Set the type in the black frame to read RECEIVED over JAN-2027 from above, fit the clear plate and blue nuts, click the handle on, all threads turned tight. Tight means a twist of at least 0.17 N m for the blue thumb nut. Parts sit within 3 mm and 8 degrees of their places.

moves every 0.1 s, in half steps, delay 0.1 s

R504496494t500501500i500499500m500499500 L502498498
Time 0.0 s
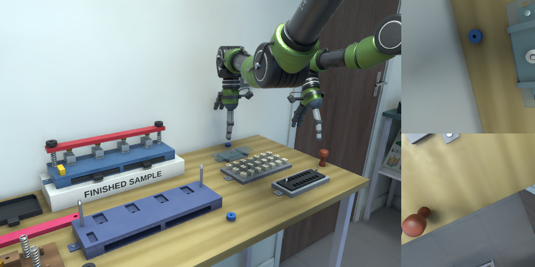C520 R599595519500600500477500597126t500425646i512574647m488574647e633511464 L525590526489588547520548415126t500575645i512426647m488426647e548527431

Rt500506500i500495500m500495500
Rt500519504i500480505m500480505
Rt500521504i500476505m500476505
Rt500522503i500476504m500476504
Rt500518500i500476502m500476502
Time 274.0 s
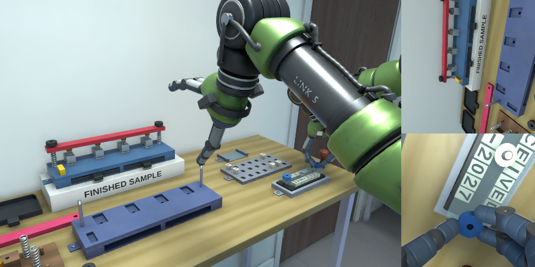C520 R596608477500600501413499549013t500484644i512514645m488515646e622520415 L498550393453555569531583455126t500575645i512426647m488426647e564540298

R500498498498646502500
R500498498498646502500
R500498498498646502500
R500498498500646504500
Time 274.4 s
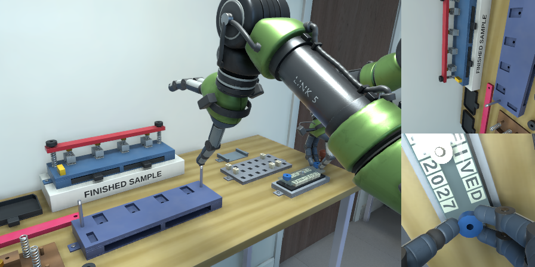C520 R596608477501600501477500597013t500484644i512514645m488515646e625517421 L498550393453555569531583455126t500575645i512426647m488426647e564540298

R500498498500648504500
R500498498500648504500
R500498500500648504500
R500498500500648504500
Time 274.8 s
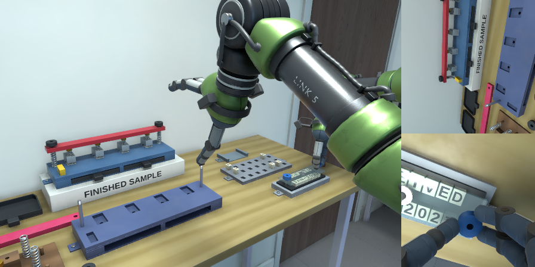C520 R596608477502600500556499583013t500484644i512514645m488515646e634525414 L498550393453555569531583455126t500575645i512426647m488426647e564540298

R500498500502646504500
R500498500502646504500
R500498500502648504500
R502498500502648504500
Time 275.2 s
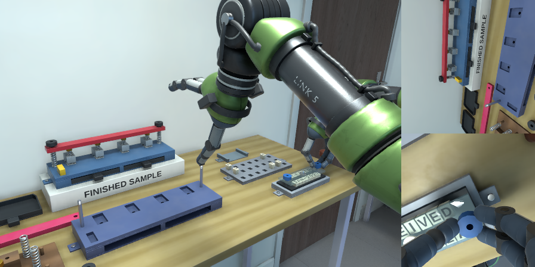C520 R596608477502600499599498515013t500484644i512514645m488515646e640533400 L498550393453555569531583455126t500575645i512426647m488426647e564540298

R502498500504640504500
R502498500504630502500
R500498500504608502500
R500498500504570502500
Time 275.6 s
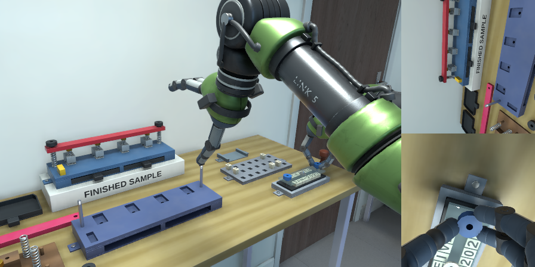C520 R596608477501600498579498439013t500484644i512514645m488514646e642537388 L498550394453555569531583455126t500575645i512426647m488426647e564540298

hold
hold
hold
hold
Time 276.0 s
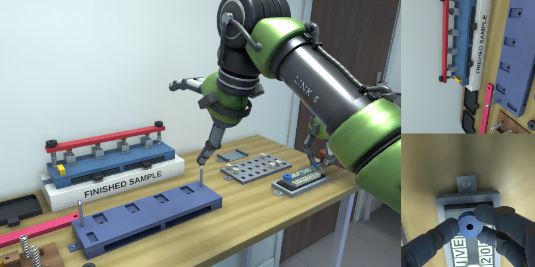C520 R596608477500600499558500418013t500484644i512514645m488515646e642538386 L498550394453555569531583455126t500575645i512426647m488426647e564540298

R500496498502498500500t500509497i500494498m500494498
R500496498502494500500t500504499i500497499m500497499
R500496498500484500500t500499500i500501500m500501500
R500496498500472500500t500498500i500502500m500502500
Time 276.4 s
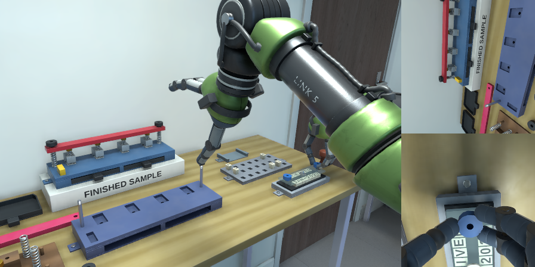C520 R596608477500600500559500419014t500484644i512515646m488515646e642538385 L498550394453555569531583455126t500575645i512426647m488426647e564540298

R500496498500442500500t500497500i500503500m500503500
R502498498500410500500t500496500i500503500m500504500
R502498498500384502500
R500498498500368502500
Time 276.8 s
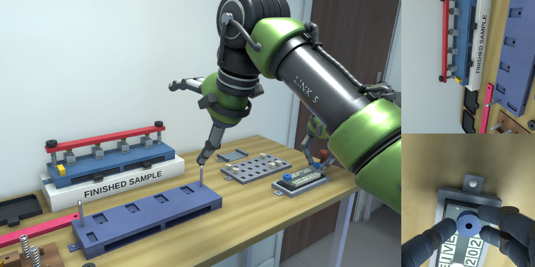C520 R596608477501600500583499445022t500480645i512518646m488519646e642537387 L498550393453555569531584455126t500575645i512426647m488426647e564540298

R498498500500360502500
R498496500500356502500i500502500m500502500
R498496498500354502500t500499500i500503500
R500496498498354502500t500498501m500502501
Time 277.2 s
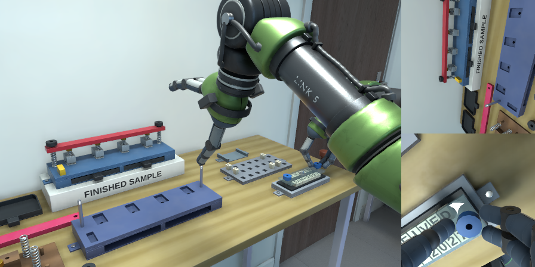C520 R596608477501600500598499520025t500478645i512520646m488521646e640534398 L498550394453555569531583455126t500575645i512426647m488426647e564540298

R502496496498356502500i500502501
R502496496498356500500
R502496496498356500500m500501500
R502496496498356500500i500501500
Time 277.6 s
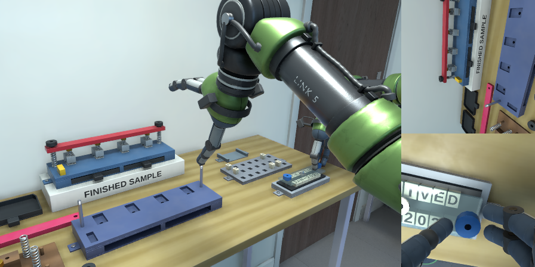C520 R596608477500600501552499586029t500476646i512522647m488522647e635526412 L498550394453555569531583455126t500575645i512426647m488426647e564540298

R502496496498356498500
R502496496498356498500
R502496496498356498500
R502496496498356500500
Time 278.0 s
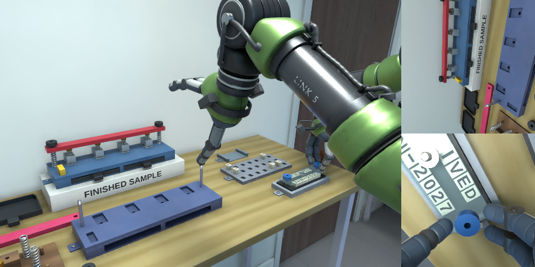C520 R596608477500600500472500596029t500476646i512523647m488523647e626518421 L498550394452555569531583455126t500575645i512426647m488426647e564540298

R500498498500356500500
R502498498500356498500
R502498498500356498500
R502498498500356498500
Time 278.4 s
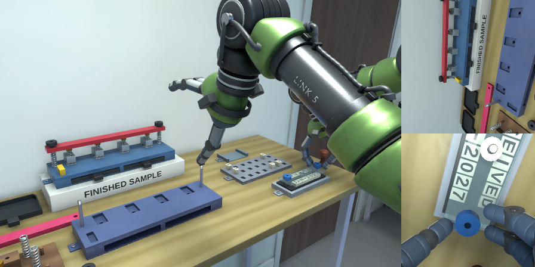C520 R596608477499600500411499545030t500476646i512523647m488523647e622520417 L498550393453555569531583455126t500575645i512426647m488426647e564540298

R502498498500356498500
R502498498502356498500
R504496498502356498500
R504496498502356500500
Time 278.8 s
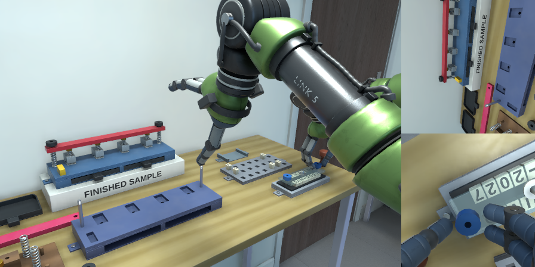C520 R596608477500600499406499465030t500476646i512523647m488523647e626528404 L498550393453555569531583455126t500575645i512426647m488426647e564540298

R504496498502388500500
R502498498502434500500
R502498500502472500500
R500500500
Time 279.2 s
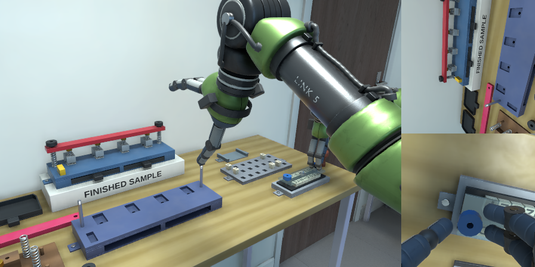C520 R596608477500600500441500419030t500476646i512523647m488523647e633534393 L498549393453555569531584455126t500575645i512426647m488426647e564540298

hold
hold
R502498496500504500500t500505500i500495500m500495500
R502498496500506500500
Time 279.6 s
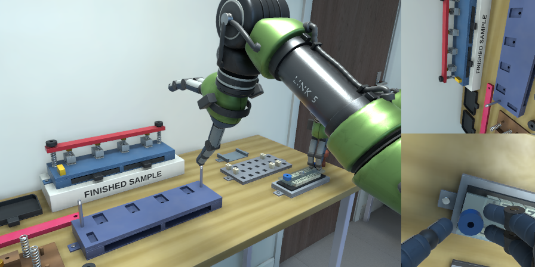C520 R596608477500600500443500418029t500476646i512523647m488523647e633535392 L498550394453555569531583455126t500575645i512426647m488426647e564540298

R502498498500510500500t500505500i500495500m500495500
R502498498500514500500t500502500i500498500m500498500
R500498498500526500500t500506498i500495499m500495499
R500500498500542500500t500513495i500490497m500490497
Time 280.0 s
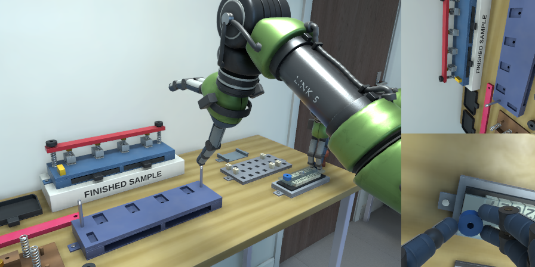C520 R596608477500600500438500422020t500481646i512518647m488518647e633534393 L498550393453555569531583455126t500575645i512426647m488426647e564540298

R500500498500574500500t500517493i500487495m500486495
R502500498500606500500t500514494i500490496m500489496
R502500498500628500500t500512495i500491497m500491497
R502500498500638500500t500511496i500492497m500492497
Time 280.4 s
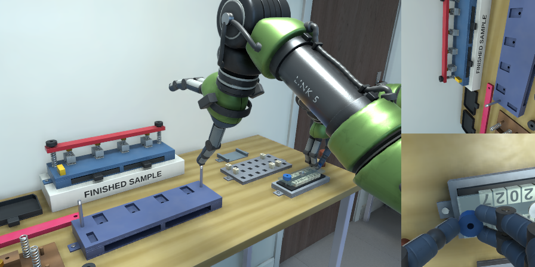C520 R596608477499600500410500456013t500485644i512515646m488515646e629531398 L498549393453555569531584455126t500575645i512426647m488426647e564540298

R500498496500640498500i500493498m500493498
R500498496498642498500t500510497
R500498496498642498500
R500498496498642500500t500510497i500494498m500494498
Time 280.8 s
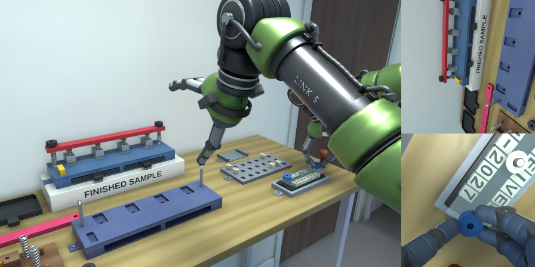C520 R596608477500600501406499533014t500484645i512515646m488515646e623523411 L498550393453555569531584455126t500575645i512426647m488426647e564540298

R502500496498642500500t500509496
R500500498498642500500t500509497i500495499m500495499
R500500498498644500500t500508497i500496499
R500498498498644502500
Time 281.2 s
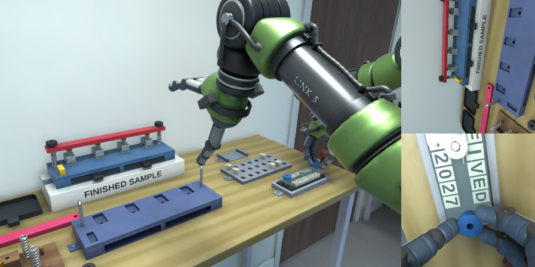C520 R596608476501600501458500591014t500484645i512515646m488515646e623517421 L498550393453555569531583455126t500575645i512426647m488426647e564540298

R500500498500644502500m500495498
R500500500500642502500
R500500500500642502500t500507498
R500500500500644502500
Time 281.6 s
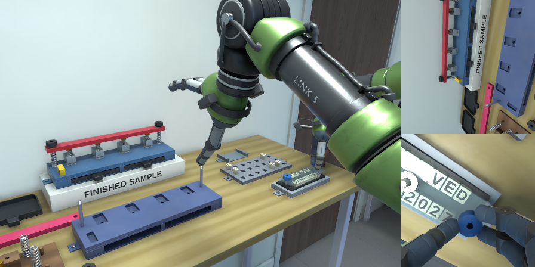C520 R596608477501600500537499593014t500484645i512515646m488515646e630521418 L498550393453555569531583455126t500575645i512426647m488426647e564540298

R500500500500644504500
R500500500500644504500
R500500500502644504500
R502500500502644502500
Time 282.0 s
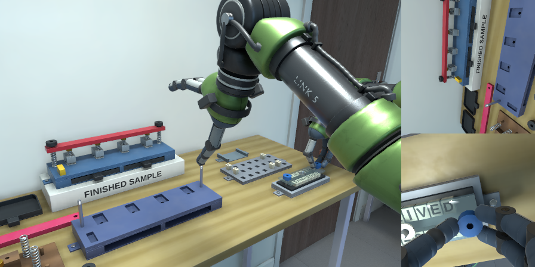C520 R595608477501600499593499538014t500484645i512515646m488515646e638530406 L498550393453555569531583455126t500575645i512426647m488426647e564540298

R502500500502644502500
R502500500502642502500
R502500500504636502500m500496499
R502500500504628502500
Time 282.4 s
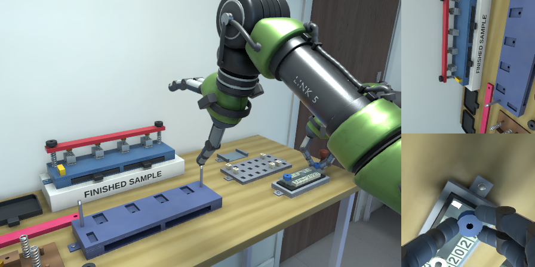C520 R596608477501600498591498459014t500484645i512515646m488515646e641536392 L498550393453555569531583455126t500575645i512426647m488426647e564540298

R500500500504598502500
R500500500504560502500
Ri500496499
hold
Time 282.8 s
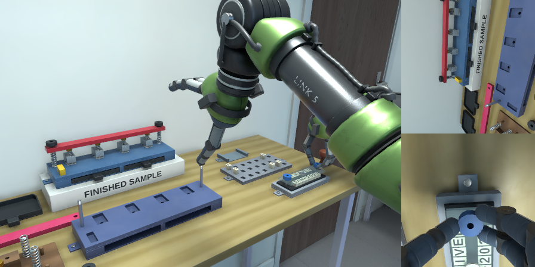C520 R596608477500600499559500419014t500484645i512515646m488515646e642538386 L498550394453555569531583455126t500575645i512426647m488426647e564540298

hold
Rt500506498i500496499m500496499
Rt500504499i500497499m500497499
R502498498500496500500t500501500i500499500m500499500
R502498498500492500500t500499500i500501500m500501500
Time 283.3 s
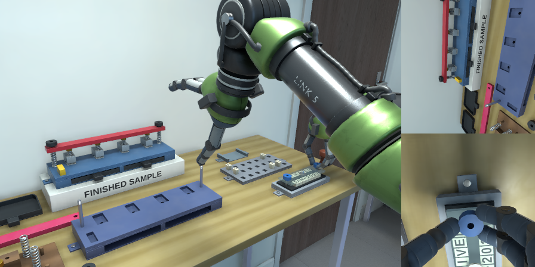C520 R596608477500600500557500418015t500484645i512516646m488516646e642538385 L498550393453555569531583455126t500575645i512426647m488426647e564540298

R502498498500484500500t500498500i500502500m500502500
R502498498500468500500t500497500i500504500m500504500
R502498498500438500500t500495500i500505500m500505500
R500498498500408500500t500494500i500505500m500506500
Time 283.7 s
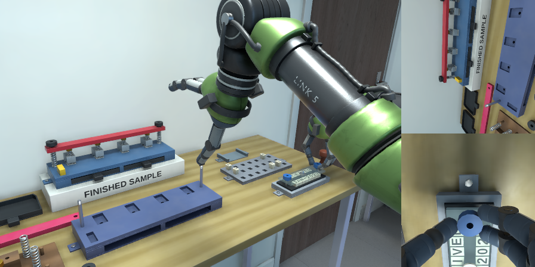C520 R596608477500600500567500425020t500481645i512518646m488518647e642538386 L498550394453555569531583455126t500575645i512426647m488426647e564540298

R500498498500382500500t500495500m500504500
R498498500500366502500t500498500m500502500
R498498500500358502500
R498496500500356504500
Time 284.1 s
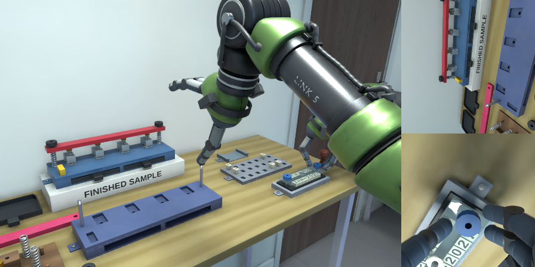C520 R596608477501600499598499482030t500476645i512522646m488523647e642536392 L498549393453555569531584455126t500575645i512426647m488426647e564540298

R500496498500356504500
R500496498500356502500
R502496496498356502500
R502496496498356500500
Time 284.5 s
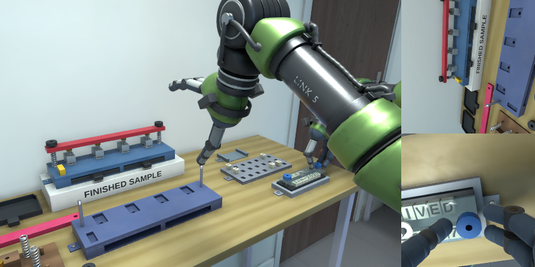C520 R596608477500600501580499559029t500476645i512523646m488523647e638530406 L498550394453555569531583455126t500575645i512426647m488426647e564540298

R502496496498356500500
R500496496498356500500
R500496496498356500500
R502496496498356498500
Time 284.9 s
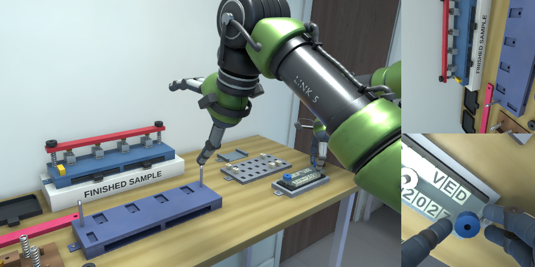C520 R596608477500600501511500599029t500476645i512523646m488523647e630521419 L498550394452555569531583455126t500575645i512426647m488426647e564540298

R502496496500356498500
R502496496500356498500
R502496496500356498500
R502498496500356498500
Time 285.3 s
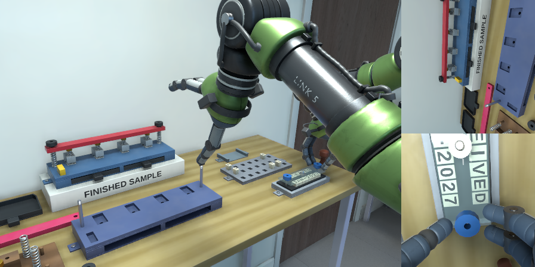C520 R596608477499600500435499576029t500476645i512523646m488523647e623517421 L498550394452555569531583455126t500575645i512426647m488426647e564540298

R502498498500356498500
R502498498500356498500
R504496498500356498500
R504496498500354498500
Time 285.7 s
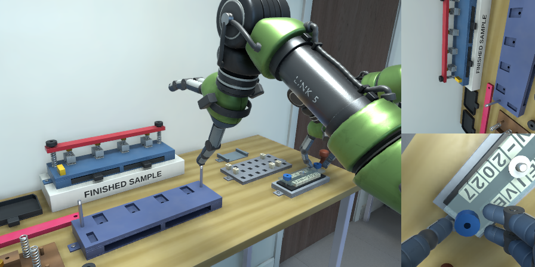C520 R596608477499600500400499504029t500476645i512523646m488523647e623524410 L498550393453555569531583455126t500575645i512426647m488426647e564540298

R504498498502356498500
R502498500502358500500
R502498500502392500500
hold
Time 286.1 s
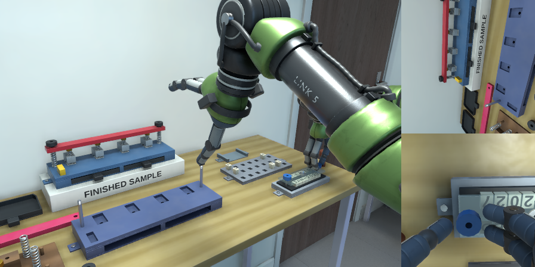C520 R596608477500600499429499430029t500476645i512523646m488523647e630532397 L498550393453555569531583455126t500575645i512426647m488426647e564540298

R502498498502476500500
hold
hold
hold
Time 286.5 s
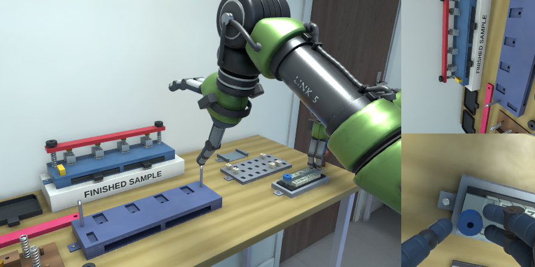C520 R596608477500600500442500418029t500476645i512523646m488523647e633534392 L498550394453555569531583455126t500575645i512426647m488426647e564540298

R502498498500502500500t500504500i500495500m500495500
R502498498500506500500
R502498498500510500500t500504500m500495500
R500500498500514500500t500504500i500496500m500496500
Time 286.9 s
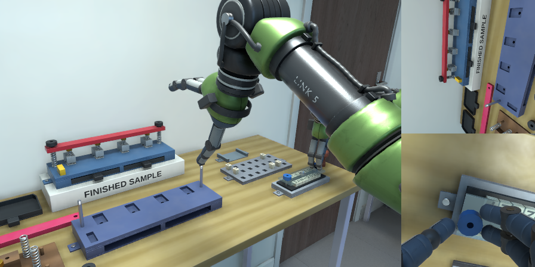C520 R596608477500600500441500419023t500479645i512519646m488519647e633535392 L498550393453555569531583455126t500575645i512426647m488426647e564540298

R500500498500526500500t500503499i500498499m500497499
R500500498500540500500t500510496i500492497m500492497
R502500498500574500500t500516493i500488495m500487495
R502500498500606500500t500516493i500488496m500487495
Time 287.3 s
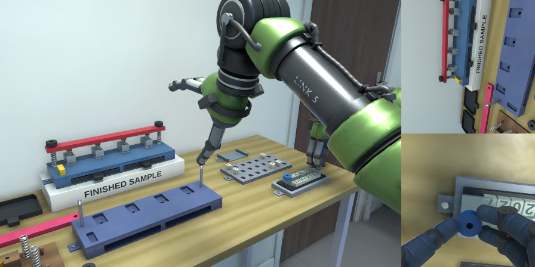C520 R596608477500600500428500430016t500483644i512516645m488516646e632534394 L498550393453555569531583455126t500575645i512426647m488426647e564540298

R502498498500628500500t500516493i500488496m500487495
R502498498500638498500
R502498496500640498500
R502498496498642498500t500515494
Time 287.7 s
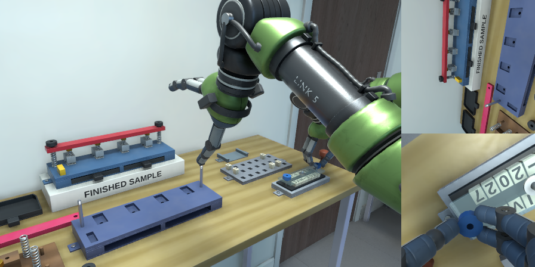C520 R596608477499600500400499494013t500484644i512515645m488515645e625528405 L498550393453555569531583455126t500575645i512426647m488426647e564540298

R502498496498642500500
R502498496498642500500
R502498496498642500500
R500498498498642500500
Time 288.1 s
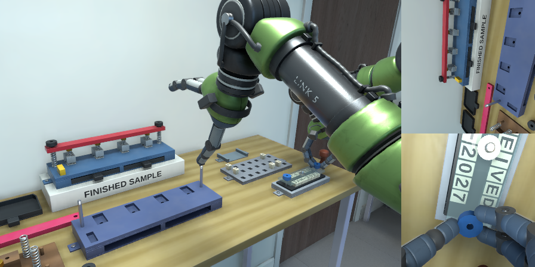C520 R596608477500600501426499567013t500484644i512514645m488514645e622519417 L498550393453555569531583455126t500575645i512426647m488426647e564540298

R500498498498642500500
R500498498498642500500
R500498498500642502500
R500498498500644502500
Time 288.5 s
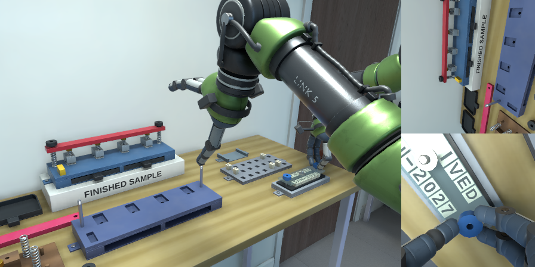C520 R596608476501600500497500600013t500484644i512514645m488514645e626518422 L498550393453555569531583455126t500575645i512426647m488426647e564540298

R500498498500644502500
R500498500500644502500
R500498500500642504500
R500498500500642504500
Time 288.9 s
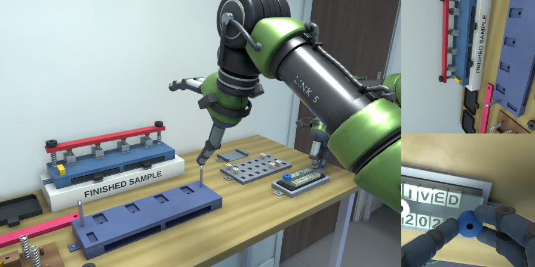C520 R596609477501600500571499571013t500484644i512514645m488514645e634526413 L498550393453555569531583455126t500575645i512426647m488426647e564540298

R500498500502642502500
R500498500502644502500
R502498500502644502500t500514494i500490496m500489496
R502498500502642502500
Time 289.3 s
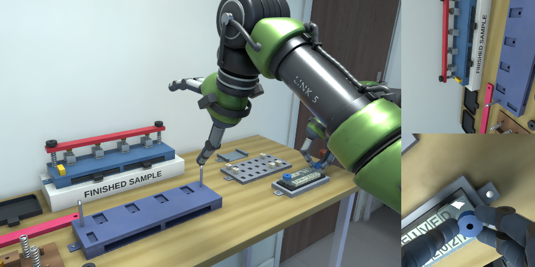C520 R595609477501600499600499498013t500484644i512514645m488514645e640533399 L498550394453555569531583455126t500575645i512426647m488426647e564540298

R502498500504636502500
R502498500504626502500
R500498500506598502500
R500498500504560502500
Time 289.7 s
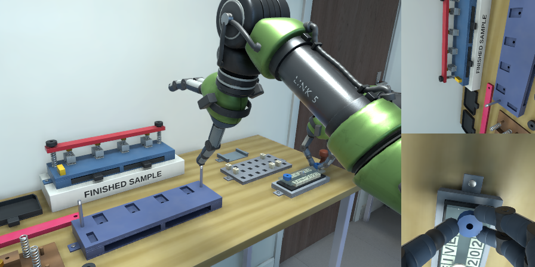C520 R596609477500600498571499430013t500484644i512514645m488514645e642537388 L498550394453555569531583455126t500575645i512426647m488426647e564540298

R500498500504526500500
hold
hold
hold
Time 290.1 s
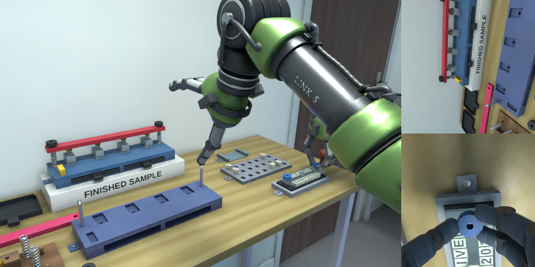C520 R596609477500600500557500418013t500484644i512514645m488514645e642538386 L498550393453555569531583455126t500575645i512426647m488426647e564540298

R502496500500498500500t500510496i500492497m500492497
R502496498500494500500t500503499i500498499m500498499
R502496498500484500500t500499500i500501500m500501500
R500496498500470500500t500498500i500502500m500502500
R502496498500440500500t500497500i500503500m500503500
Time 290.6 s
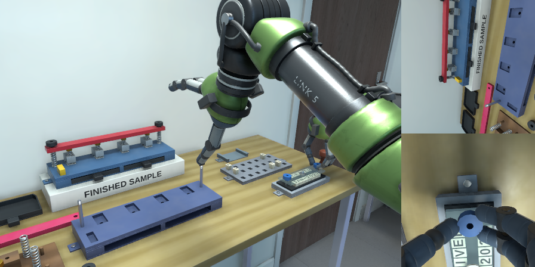C520 R596608477500600500560500420016t500483644i512516645m488516646e642538386 L498550394453555569531583455126t500575645i512426647m488426647e564540298

R502498498500410500500
R500498498500384502500t500498500i500502500m500502500
R498498498500368502500
R498496498500360502500
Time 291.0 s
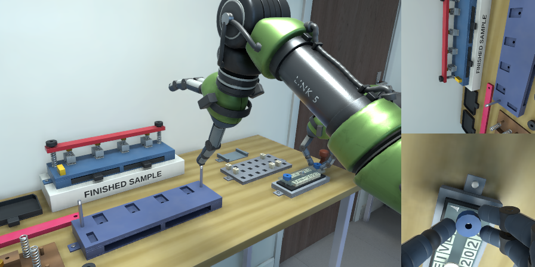C520 R596608477501600499588499452022t500480644i512518645m488518646e642537389 L498549393453555569531584455126t500575645i512426647m488426647e564540298

R500496498500356502500i500502500m500503500
R500496498500356502500t500498501i500503501
R500498498500356502500i500503501m500503501
R500496498498356502500t500498501m500502501
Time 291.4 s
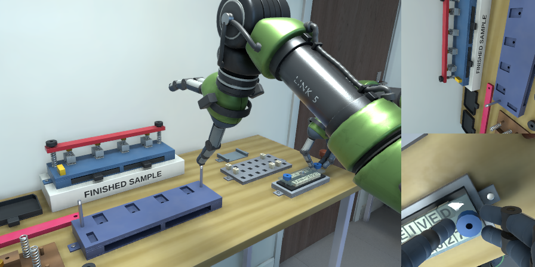C520 R596608477501600500595499530024t500479644i512520646m488520646e639532402 L498550394453555569531583455126t500575645i512426647m488426647e564540298

R502496496498356500500
R502496496498356500500i500501500m500501500
R502496496498356500500t500499500
R500496496498356500500
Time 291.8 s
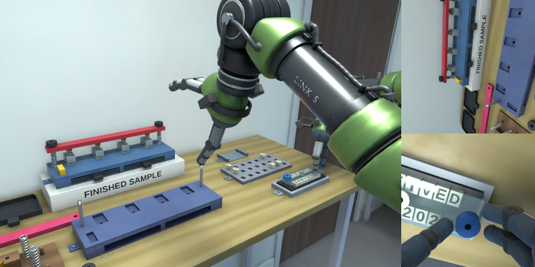C520 R596608477500600501543499590028t500477645i512522646m488522647e632524416 L498550394452555569531583455126t500575645i512426647m488426647e564540298

R500496496498356498500
R502496496498356498500
R502496496498356498500
R502496496500356498500
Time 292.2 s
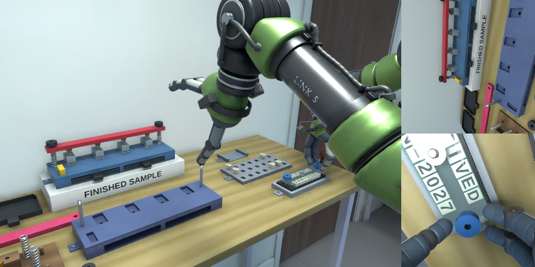C520 R596608477500600501463499593029t500476645i512522646m488523647e624517422 L498550394452555569531583455126t500575645i512426647m488426647e564540298

R502498496500356498500
R504498498500356498500
R504498498500356498500
R502498498500356498500
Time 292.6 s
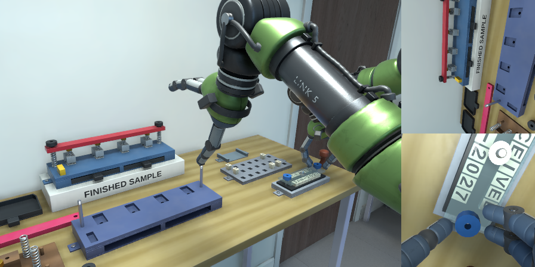C520 R596608477499600500407499536029t500476645i512522646m488523647e622521414 L498550393453555569531583455126t500575645i512426647m488426647e564540298

R502498498500356498500
R502498498502356500500
R502498500502356500500
R504496500502388500500
